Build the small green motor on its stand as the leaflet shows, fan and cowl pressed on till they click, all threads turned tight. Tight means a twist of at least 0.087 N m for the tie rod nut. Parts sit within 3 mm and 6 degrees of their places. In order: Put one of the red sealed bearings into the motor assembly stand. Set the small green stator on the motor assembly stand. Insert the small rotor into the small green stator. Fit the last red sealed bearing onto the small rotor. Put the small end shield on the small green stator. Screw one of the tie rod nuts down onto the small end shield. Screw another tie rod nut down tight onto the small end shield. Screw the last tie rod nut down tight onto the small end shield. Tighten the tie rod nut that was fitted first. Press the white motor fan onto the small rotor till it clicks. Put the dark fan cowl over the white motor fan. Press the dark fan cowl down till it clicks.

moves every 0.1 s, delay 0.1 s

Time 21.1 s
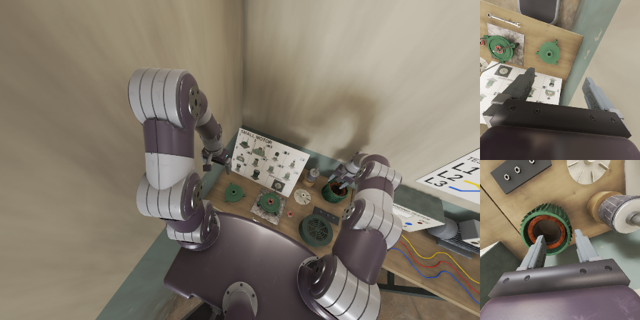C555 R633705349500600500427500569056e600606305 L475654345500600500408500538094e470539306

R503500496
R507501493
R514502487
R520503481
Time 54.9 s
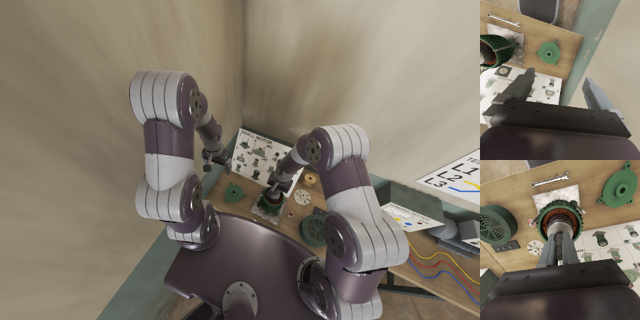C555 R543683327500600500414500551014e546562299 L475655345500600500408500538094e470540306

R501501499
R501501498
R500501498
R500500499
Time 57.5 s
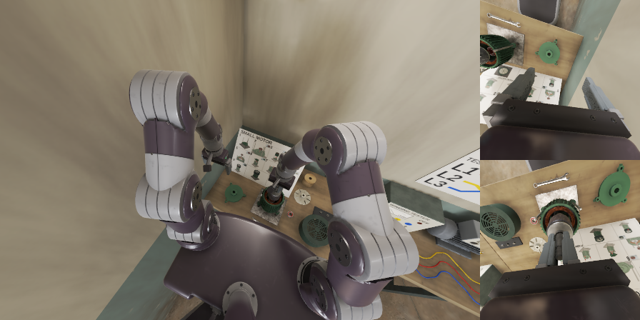C555 R543675328500600500414500551014e547556295 L475655345500600500408500538094e470540306

hold
R500496498
R500498498
R500500499
R500500499
R500500498
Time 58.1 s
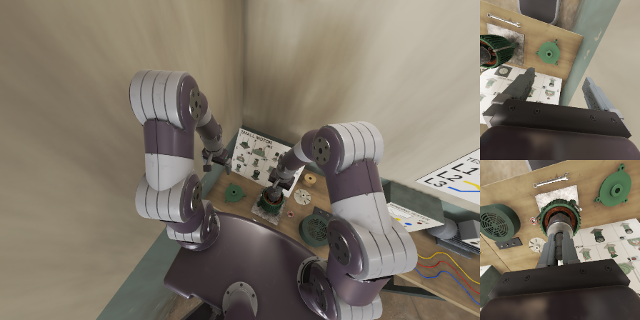C555 R543676328500600500414500551014e547557295 L475655345500600500408500538094e470540306

R500501498
R500501498
R500500498
R500500499
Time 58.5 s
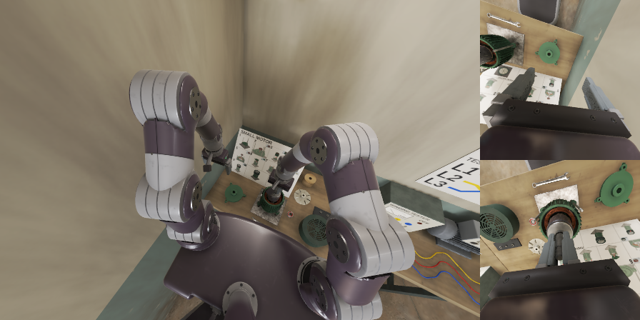C555 R543679327500600500414500551014e547558297 L475655345500600500408500538094e470540306

R500501499
R500501499
R500500499
R500500499
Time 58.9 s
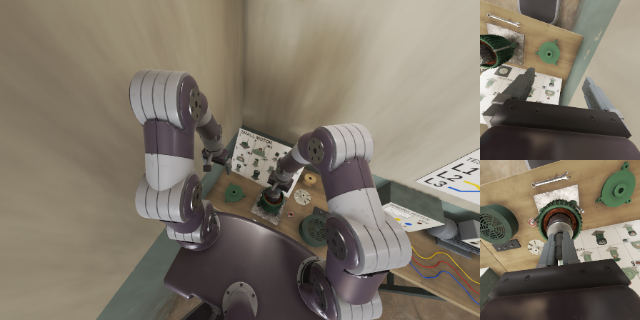C555 R543681328500600500414500551014e546560298 L475655345500600500408500538094e470540306

R501501498
R501501498
R500501498
R500500498
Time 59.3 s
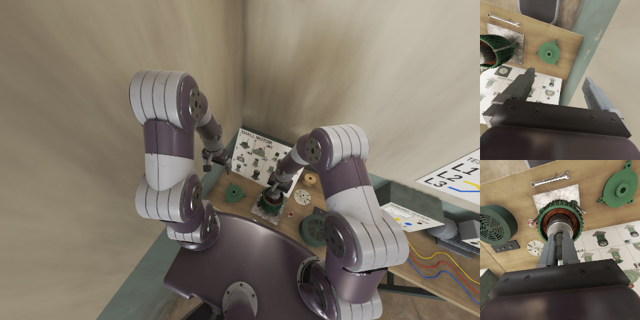C555 R543684328500600500414500551014e546562299 L475655345500600500408500538094e470540306

R500500498
R500500499
R500500499
R500498499
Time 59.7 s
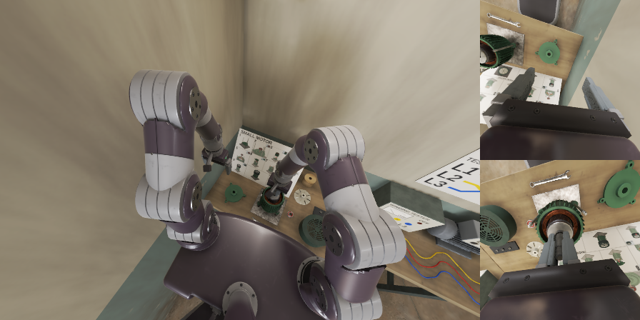C555 R543686328500600500414500551014e546564301 L475655345500600500408500538094e470540306

R500499498
R500501498
R501502498
R501503499
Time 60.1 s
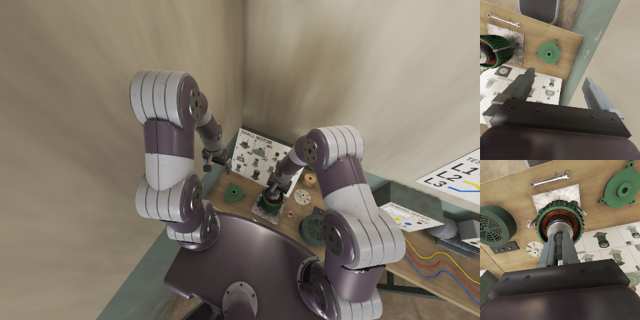C555 R543686328500600500414500551014e546564301 L475655346500600500408500538094e471540307

R500504499
R500505498
R501506498
R501506498
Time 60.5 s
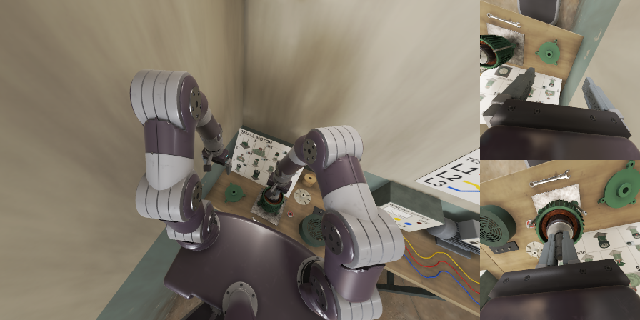C555 R543687328500600500414500551014e546565302 L475655346500600500408500538094e471540307

R501506498
R500506498
R500507498
R501508498
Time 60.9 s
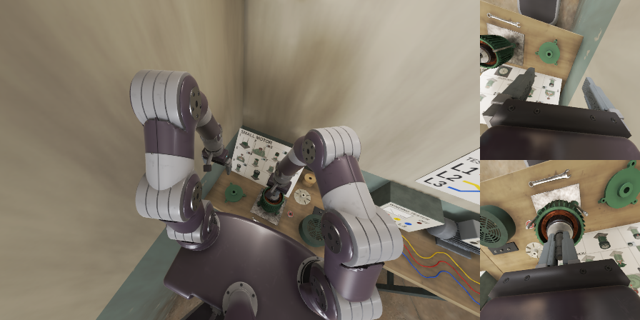C555 R543688328500600500414500551014e546566302 L475655346500600500408500538094e471540307

R501508498
R501507498
R500507498
R500508498
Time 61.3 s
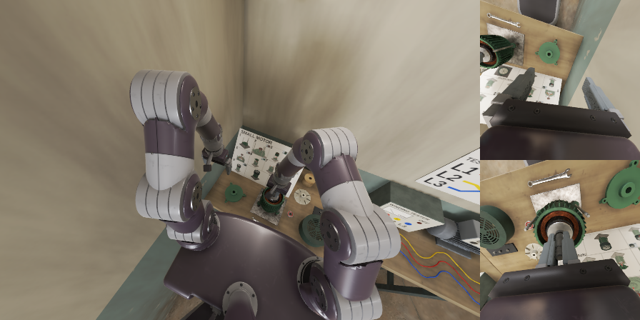C555 R543690328500600500414500551014e546567303 L475655346500600500408500538094e471540307

R501508498
R501508498
R501508498
R500508498
